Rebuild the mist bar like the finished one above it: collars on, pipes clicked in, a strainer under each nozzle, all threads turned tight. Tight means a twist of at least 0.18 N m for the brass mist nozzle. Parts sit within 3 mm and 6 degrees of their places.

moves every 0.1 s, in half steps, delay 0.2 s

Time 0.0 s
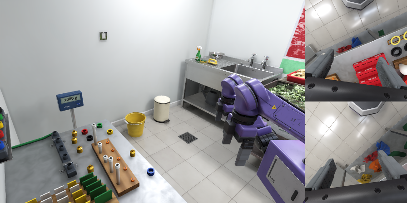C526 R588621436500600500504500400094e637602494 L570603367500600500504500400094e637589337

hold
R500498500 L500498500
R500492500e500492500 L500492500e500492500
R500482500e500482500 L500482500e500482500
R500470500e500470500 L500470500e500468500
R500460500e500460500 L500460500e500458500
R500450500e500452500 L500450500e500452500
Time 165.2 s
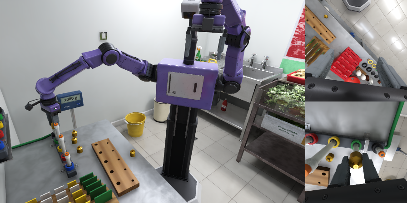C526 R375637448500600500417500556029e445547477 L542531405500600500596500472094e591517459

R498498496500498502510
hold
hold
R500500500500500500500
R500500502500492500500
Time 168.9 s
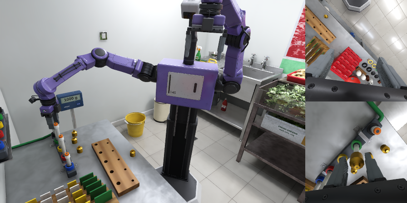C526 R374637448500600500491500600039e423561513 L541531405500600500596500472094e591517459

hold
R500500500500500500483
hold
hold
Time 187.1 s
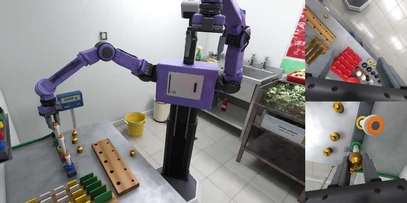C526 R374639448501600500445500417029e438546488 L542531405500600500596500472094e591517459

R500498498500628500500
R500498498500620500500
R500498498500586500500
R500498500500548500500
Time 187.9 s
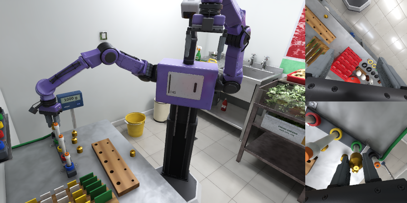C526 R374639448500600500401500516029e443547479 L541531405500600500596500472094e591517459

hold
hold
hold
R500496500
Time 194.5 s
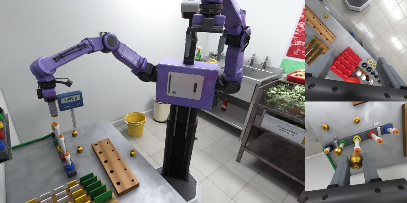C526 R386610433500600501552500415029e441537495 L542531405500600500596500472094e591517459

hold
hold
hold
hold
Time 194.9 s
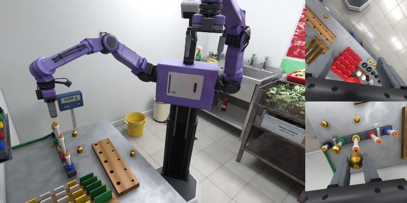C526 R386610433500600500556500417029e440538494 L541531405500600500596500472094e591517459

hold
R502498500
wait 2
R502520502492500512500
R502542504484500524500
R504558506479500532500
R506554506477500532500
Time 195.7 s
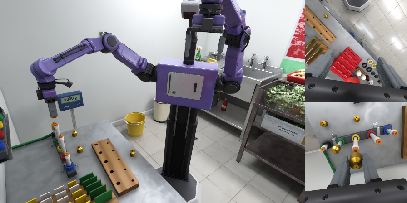C526 R386611433497600498556500417029e441537495 L541531404500600500596500472094e591517459

R506542506482500522500
R506528502
R502518500
R498512498
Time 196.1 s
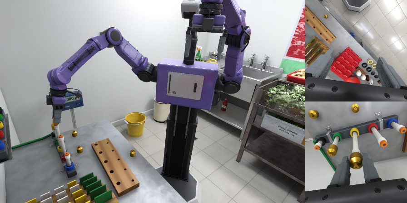C526 R387620434480597486556500417029e444530500 L542531405500600500596500472094e591517459

R494506498
R494502496502500500500
R496502496508500490500
R496504496516500478500
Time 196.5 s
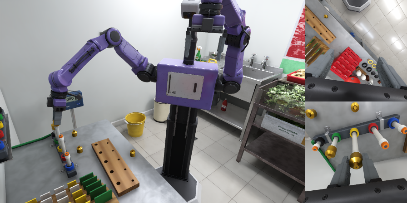C526 R386623433480597486556499417029e444531500 L541531405500600500596500472094e591517459

R496506496521500470500
R498510498521500468500
R500512498514500478500
R502510500506500488500
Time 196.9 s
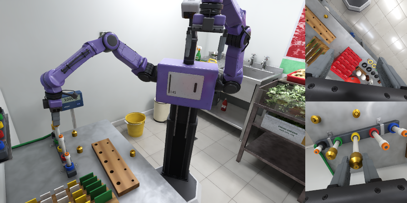C526 R386623433493600496556500417029e441536496 L542531405500600500596500472094e591517459

R502506500
hold
hold
hold
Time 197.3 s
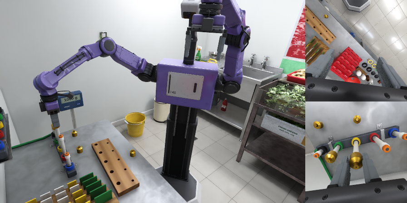C526 R386625433500600500556500417029e438542493 L541531405500600500596500472094e591517459

hold
hold
hold
R502468500
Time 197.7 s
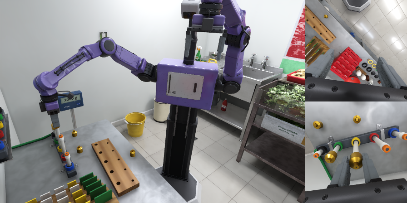C526 R386625433500600500556500417029e438542492 L541531405500600500596500472094e591517459

R502436500500498500500
R506404492500494500500
R516400482500486500500
R537442455500476500500e514492486
R553496433500466500500
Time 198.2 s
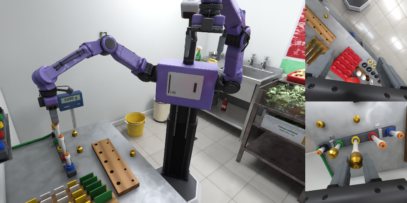C526 R386617433500600500556500417029e439539494 L541531405500600500596500472094e591517459

R557538425502458500500
R549546433500458500500
R531532457500470500500
hold
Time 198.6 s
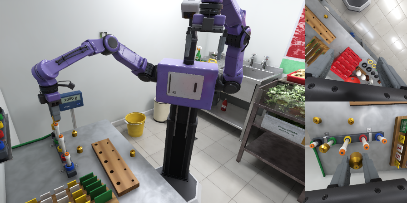C526 R394612423500600500570500429029e442539489 L542531405500600500596500472094e591517459

R506502498
hold
hold
R500522502488502508500
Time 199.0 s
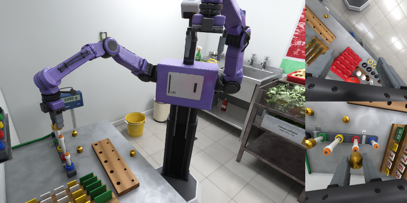C526 R398616418500600500579500439029e442541486 L541531405500600500596500472094e591517459

R500544504478502516500
R502558506468500525500
R504552508468500525500
R504540508478500518500
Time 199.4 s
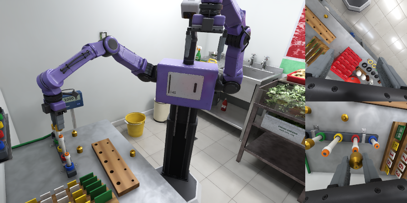C526 R398619418496600495579500438029e442539489 L541531404500600500596500472094e591517459

R504528504488500508500
R502518500
R500512498
R496506496
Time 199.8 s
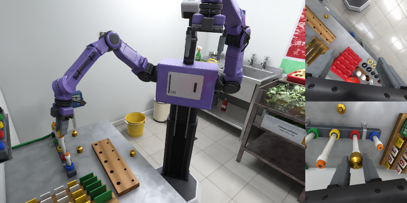C526 R398627419485597481579500438029e443534494 L542531405500600500596500472094e591517459

R496502494502500500500
R496502494512500492500
R498504494522500484500
R498506496530500477500
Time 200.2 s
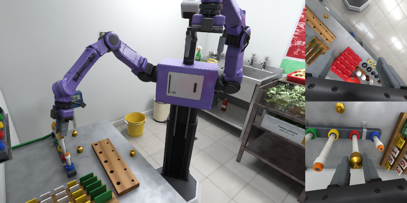C526 R398629419485597481579500438029e443535493 L541531405500600500596500472094e591517459

R498508496530500477500
R500510500520500484500
R502510500510500492500
R502508500
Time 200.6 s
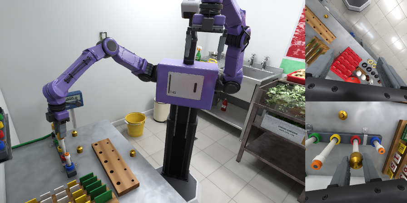C526 R397630418496600496579500438029e441543486 L541531405500600500596500472094e591517459

hold
hold
hold
R502508500500544500500
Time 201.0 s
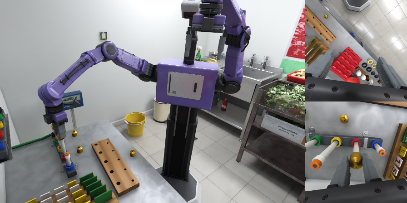C526 R397630418500600500579500438029e440546484 L542531405500600500596500472094e591517459

R502508500500586500500e514494488
R502508500500622500500
R502506500500630498500
R500506498500632498500
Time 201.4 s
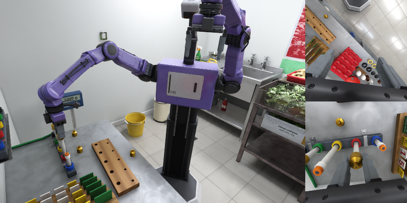C526 R397630418500600500557500418029e442545483 L542531405500600500596500472094e591517459

R500506498500632500500
R500504498500634500500
R500504500500634500500
R500504500500634500500
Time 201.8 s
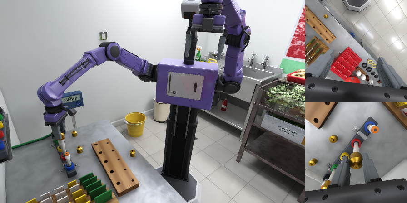C526 R397630418500600500484500401029e446544478 L542531405500600500596500472094e591517459

R500504500500634500500
R500502500500634502500
R500502500500634500500
R498502500500632500500
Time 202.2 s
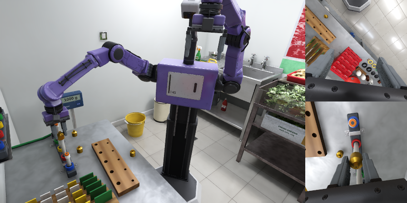C526 R397630418500600500418500442029e451544474 L542531405500600500596500472094e591517459

R498502500500626500500
R500500500500590500500
hold
R500500500
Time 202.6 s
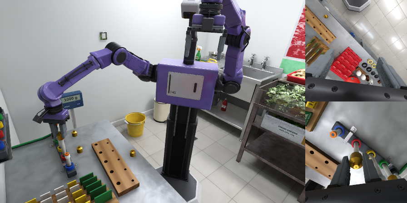C526 R397630418500600500401500515029e455544470 L542531405500600500596500472094e591517459

hold
hold
R500500500500500500510
hold
hold
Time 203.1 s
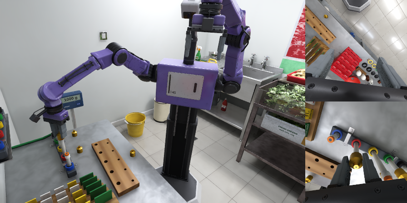C526 R397630418500600500404500527029e456545469 L542531405500600500596500472094e591517459

hold
R500500502500476500500
R502500500500434500500
R502500500500394500500
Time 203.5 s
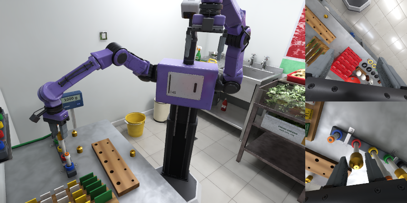C526 R397631418500600500404500527039e456545469 L542531405500600500596500472094e591517459

R500500500500372500500
R500500500500364500500e471494529
R500500502500364500500
R502500500500364500500
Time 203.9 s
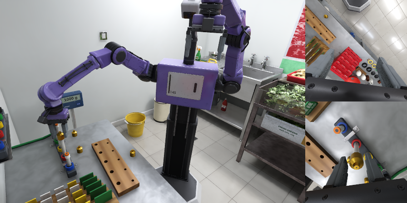C526 R397631418500600500403500477039e454544471 L542531405500600500596500472094e591517459

R502500502500364500500
R502498500500364500500
R502498502500364500500
R502500502500366500500
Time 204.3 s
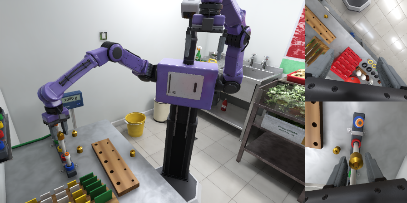C526 R397631418500600500450500413039e449543476 L541531405500600500596500472094e591517459

R500500502500366500500
R500500500500364500500
R500500500500364500500e465516531
R500500500500364500500
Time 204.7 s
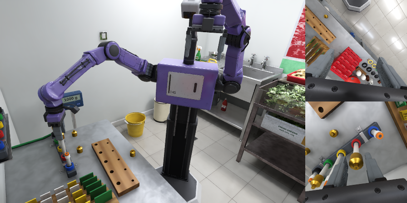C526 R398631418500600500529500404039e444544480 L542531405500600500596500472094e591517459

R498500502500366500500
R498498500500366500500
R500500500500364500500
R500500500500364500500
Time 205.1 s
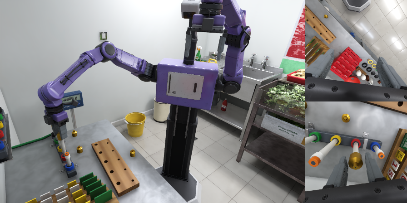C526 R397631418500600500589500455039e439547485 L541531405500600500596500472094e591517459

R500500500500364500500
R500500500500366500500
R500500500500364500500e476526520
R500500500500364500500
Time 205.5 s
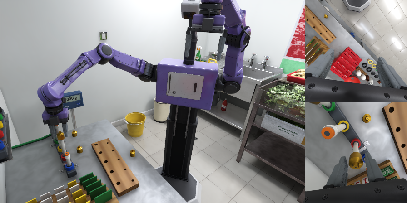C526 R397630418500600500594500534039e434550489 L542531405500600500596500472094e591517459

R500500500500364500500
R500500500500366500500
R500500498500366500500
R500498498500364500500
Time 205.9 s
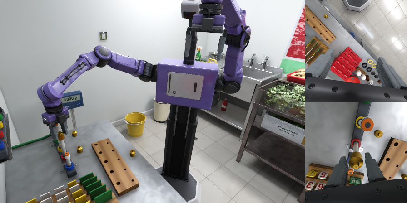C526 R397630418500600500540500592039e431554492 L541531405500600500596500472094e591517459

R502500498500364500500e486526512
R500500500500388500500
R500500500500432500500
hold
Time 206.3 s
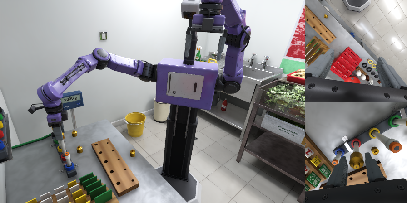C526 R397630418500600500461500592039e428558494 L542531405500600500596500472094e591517459

hold
hold
hold
R502500500500500500483
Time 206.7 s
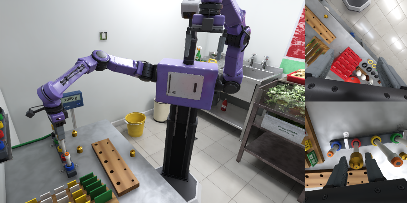C526 R397630418500600500436500576039e428560494 L541531405500600500596500472094e591517459

hold
hold
hold
R502500500500524500500
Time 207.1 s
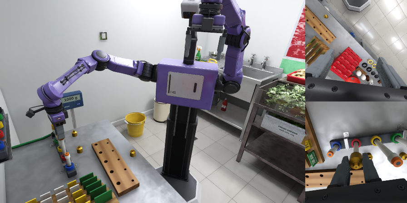C526 R397630418500600500436500577029e428560494 L541531405500600500596500472094e591517459

R500500500500568500490
R500500500500608500500
R500500500500630500500
R502500502500636500500e512478492
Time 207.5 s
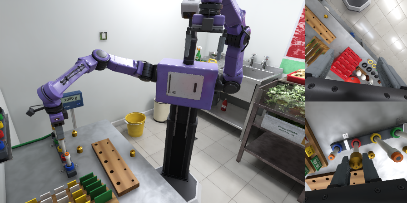C526 R397630418500600500454500589029e428559494 L541531405500600500596500472094e591517459

R502500502500636500500
R502500502500636500500
R502500500500636500500
R502500500500636500500e518478484
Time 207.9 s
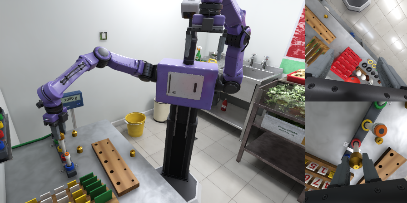C526 R397630418500600500532500595029e430555493 L541531405500600500596500472094e591517459

R502500500500636500500
R502500500500636500500
R502500500500636500500
R502500500500636500500
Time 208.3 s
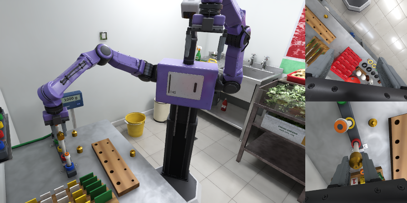C526 R397631418500600500591500542029e433551490 L541531405500600500596500472094e591517459

R502500500500636500500e524484478
R502500500500636500500
R502500500500636500500
R502500500500636500500
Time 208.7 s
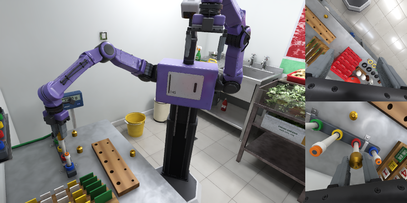C526 R397631418500600500593500463029e438547486 L542531405500600500596500472094e591517459

R502500498500636500500
R502500498500636500500
R500500498500636500500
R500500498500636500500
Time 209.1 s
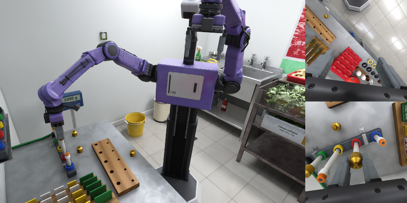C526 R397631418500600500537500407029e443544482 L541531405500600500596500472094e591517459

R500500498500636500500e524498476
R500500500500636500500
R500500500500636500500
R500500500500636500500
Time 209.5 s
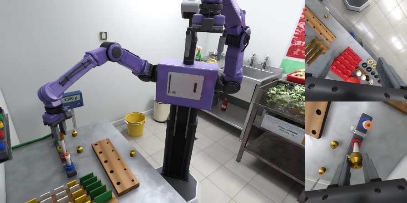C526 R397631418500600500457500410029e448544476 L542531405500600500596500472094e591517459

R500500500500636500500
R500500500500636500500
R500500500500636500500
R500498500500612500500
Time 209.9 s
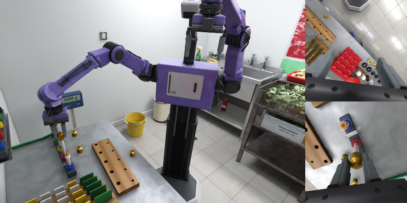C526 R397631418500600500405500469029e452544472 L542531405500600500596500472094e591517459

R500498500500568500500
hold
hold
hold
